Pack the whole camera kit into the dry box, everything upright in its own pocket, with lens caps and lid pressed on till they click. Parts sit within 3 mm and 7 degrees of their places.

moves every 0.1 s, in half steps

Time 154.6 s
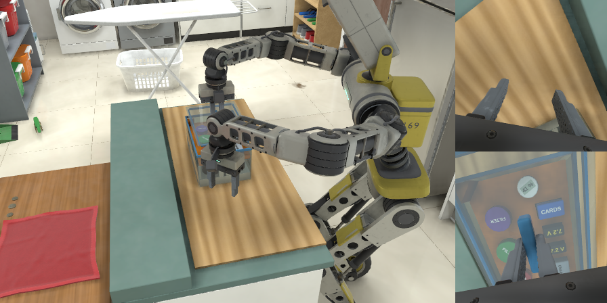C534 R487676558500600500597500524016e538629608 L493687478500600500414500552063e549625433

R494504451
R497506469
R499510487
R499510497
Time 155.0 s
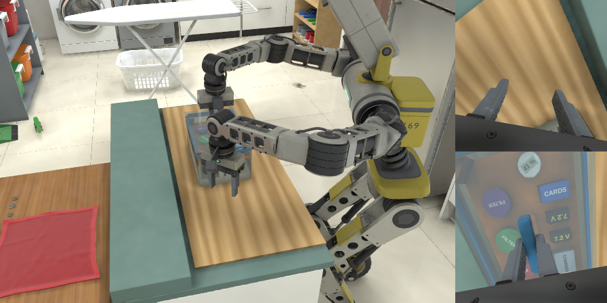C534 R487678551500600500597500523016e537630602 L493687478500600500414500552063e549625433

R500510500
R500510500
R500510500
R500506500
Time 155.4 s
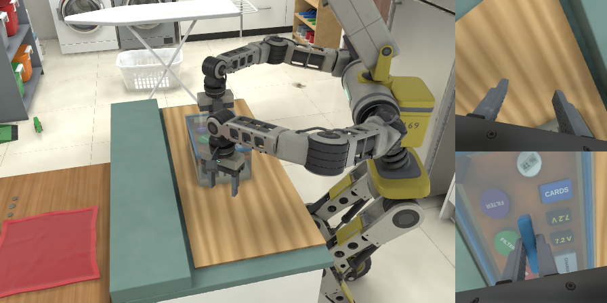C534 R487680551500600500597500523016e537631602 L493687478500600500414500552063e549625433

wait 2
R500514500
R500524500
R500532500 L500500500
R500538500
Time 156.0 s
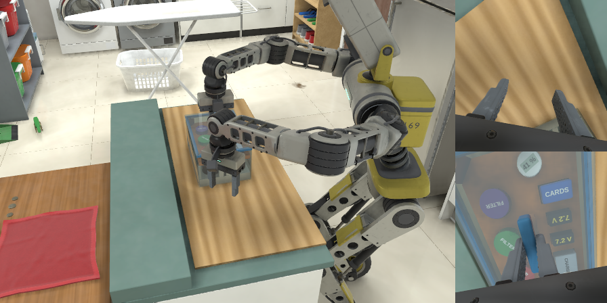C534 R487680551499600500597500523016e537631602 L493687478500600500414500552063e549625433

hold
hold
R500522500
R500508500
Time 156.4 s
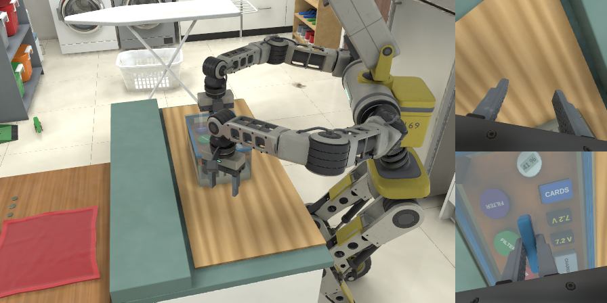C534 R487680551499600500597501523016e537631602 L493687478500600500414500552063e549625433

R500502500
R500496500
hold
hold
R500496500500500500510
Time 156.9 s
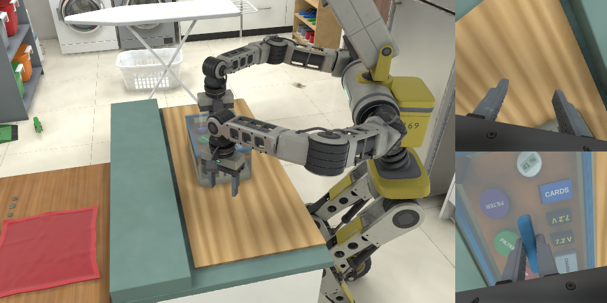C534 R487680551500600500597500523016e537631602 L493687478500600500414500551063e549625433

R500496500500500500507
hold
hold
R501490503
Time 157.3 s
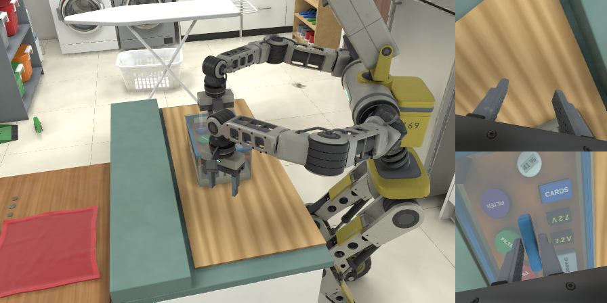C534 R487680551500600500597500523023e537631602 L493687478500600500414500552063e549625433

R499466509
R498448528
R499442555
R501454578
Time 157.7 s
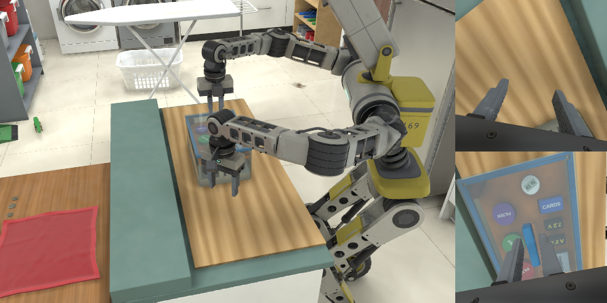C534 R486668560499600500597501523023e538626606 L493687478500600500414500552063e549625433

R500472591
R498490597501500498540
R498498597501500498540
R498504585500500500540
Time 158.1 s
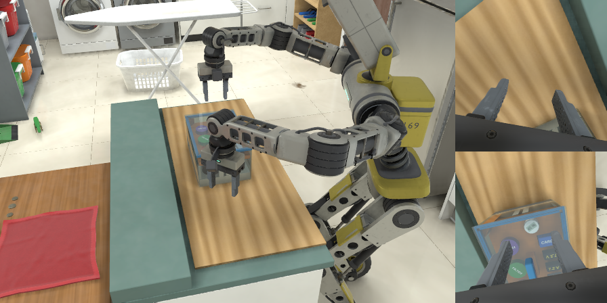C534 R486666580500600500597500523063e542625621 L493687478500600500414500552063e549625433

R499504567500500500534
R499504540
R501502517
hold
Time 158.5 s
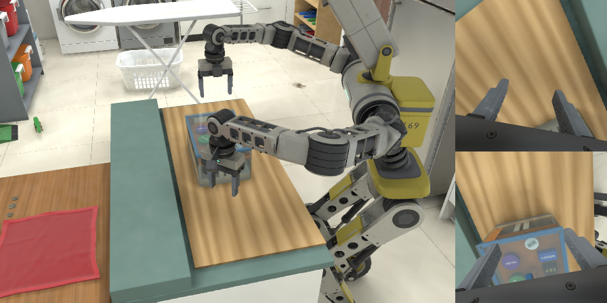C534 R486667588500600500597500523090e545626627 L493687478500600500414500552063e549625433

hold
hold
hold
hold
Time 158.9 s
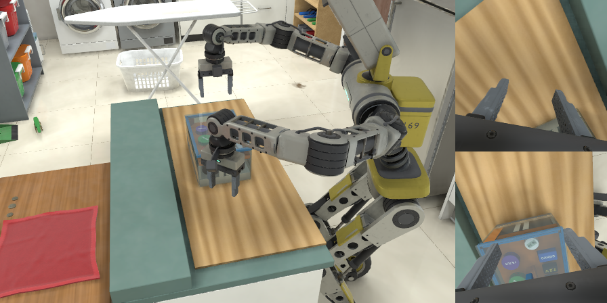C534 R486667588500600500597500523090e545626627 L493687478500600500414500552063e549625433

hold
hold
hold
hold
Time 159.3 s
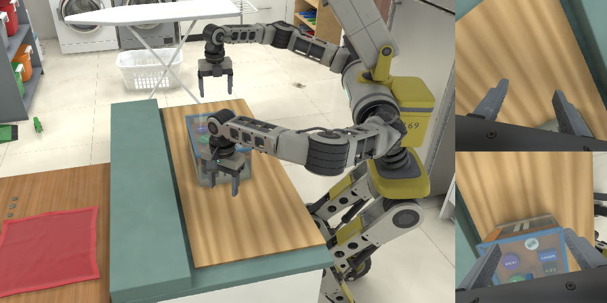C534 R486667588500600500597500523090e545626627 L493687478500600500414500552063e549625433

done
